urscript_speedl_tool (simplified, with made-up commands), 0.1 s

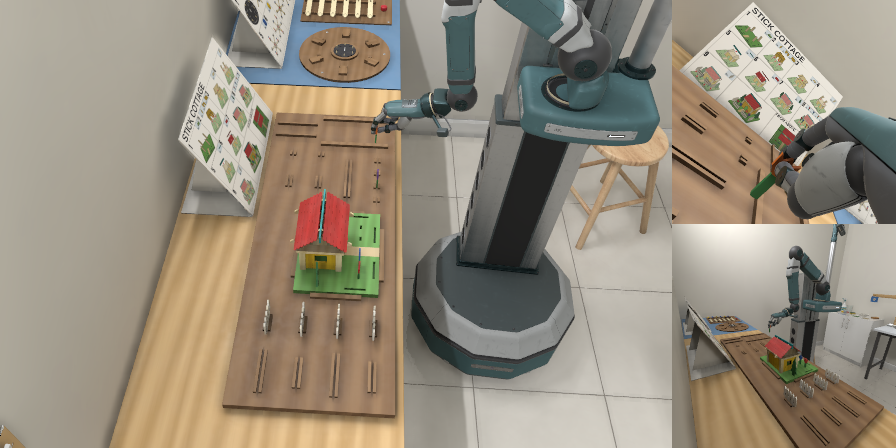R 136 1132 1284, -40 91 8, -89 -41 18, 0, tips 20 61 112, 21 71 126, 5 41 64. Base. Camera 1258, 1 76 65, 100 -1 0

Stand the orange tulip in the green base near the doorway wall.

speedl(in_tool([0.000, 0.000, 0.000, 0.00, 0.00, 0.00]), a=5)
rq_move(255)
set_thumb([0.000, 0.000, 0.000])
set_index([0.000, 0.000, 0.000])
set_middle([0.000, 0.000, 0.000])
set_base([0.027, 0.000, 0.00])
